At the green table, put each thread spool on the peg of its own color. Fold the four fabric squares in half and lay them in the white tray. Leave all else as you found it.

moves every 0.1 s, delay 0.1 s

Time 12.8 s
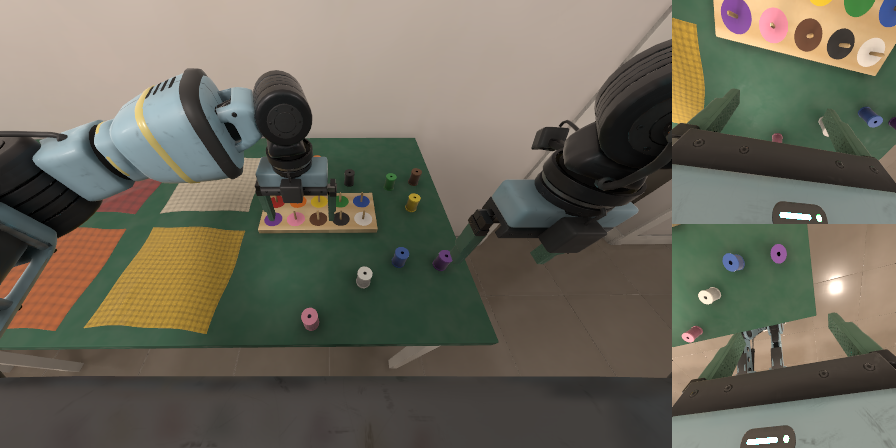C551 R558571295500600499600500500110e613480254 L483586329500600500600500499110e411542302 E500552

L500501496500501500500
L501502492500502500492
L502503486500503500500
L502504480500504500488
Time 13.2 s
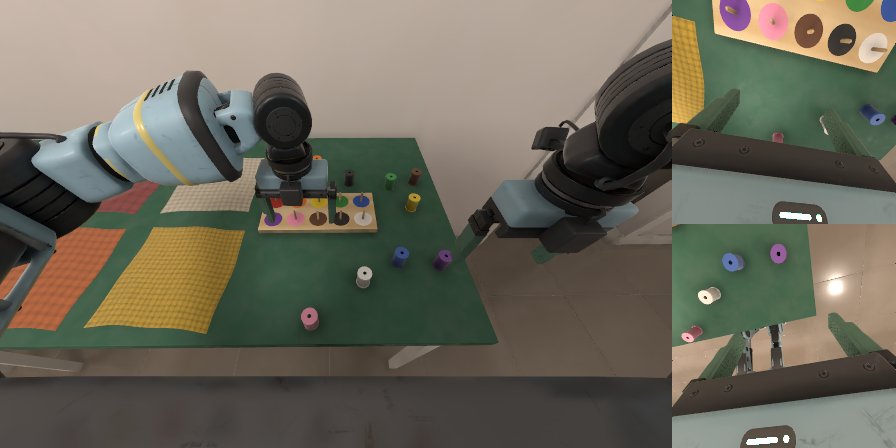C551 R558571295500600499600500500110e613480254 L483587327500600500600500498105e410542302 E500552

L503505474500505500500
L504506468500506500489
L504508462500507500500
L504509459500508500489e499504499
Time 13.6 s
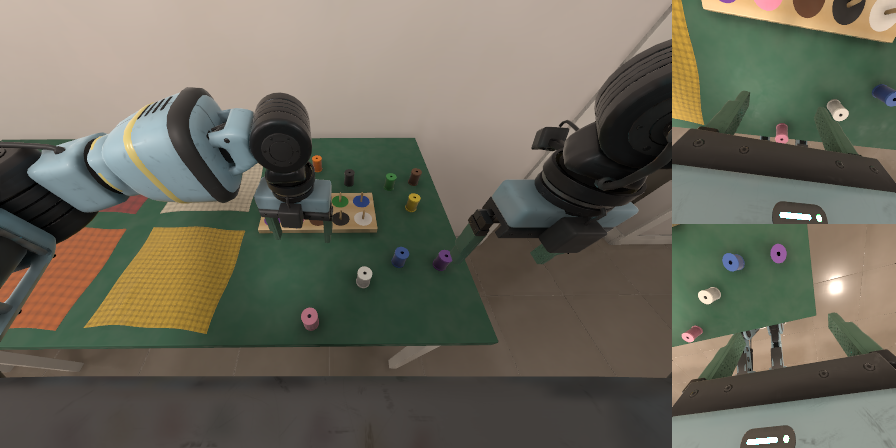C551 R558571295500600499600500500110e613480254 L484588318500600500600500492086e409545301 E500552

L505509458499509500500
L506509459499509500490
L505513464500508500500
L503517472500507500500
